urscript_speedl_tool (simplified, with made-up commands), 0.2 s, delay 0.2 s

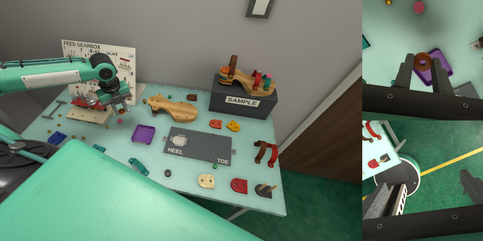R 569 137 130, 0 100 0, 89 0 -46, 110. L -254 523 463, 0 100 0, 82 0 57, 27. Base. Head 27 52. Camera 659, 0 79 61, 100 0 0

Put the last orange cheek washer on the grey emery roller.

right: speedl(in_tool([0.000, 0.000, 0.000, 0.00, 0.00, 0.00]), a=5)
right: rq_move(0)
left: speedl(in_tool([0.214, -0.107, -0.040, -0.01, -0.02, -0.19]), a=5)
left: rq_move(255)
set_base([0.000, 0.000, 0.00])
set_head([0.00, 0.00])
